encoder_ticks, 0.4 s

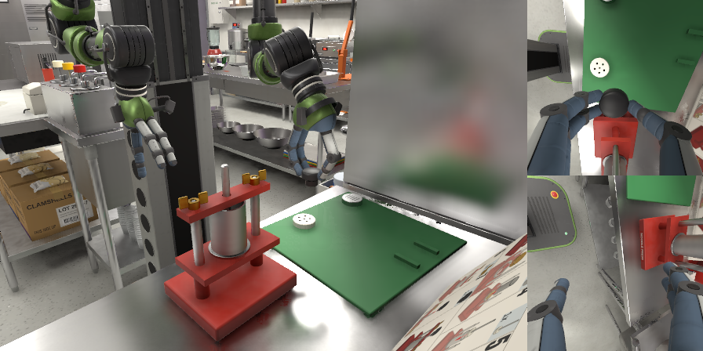R joints 1 -44 137 0 -108 1, 224 -225 1038, 43 -1 -90, 90 -3 43, 126, tips 0 -75 146, 12 74 147, -12 74 147. L joints -35 0 104 -23 -70 -144, 460 1 1032, 1 0 -100, 100 -2 1, 32, tips 0 24 145, 12 -25 146, -12 -24 146. Torso joints 845. Camera 897 -526 1307, -68 62 -39, 67 74 -1
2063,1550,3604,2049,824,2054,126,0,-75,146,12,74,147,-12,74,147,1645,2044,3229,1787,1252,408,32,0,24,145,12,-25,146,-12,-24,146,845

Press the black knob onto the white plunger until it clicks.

2063,1550,3604,2049,824,2053,126,0,-75,146,12,74,147,-12,74,147,1549,2175,3203,1744,1108,463,17,0,9,140,12,-12,142,-12,-13,143,845
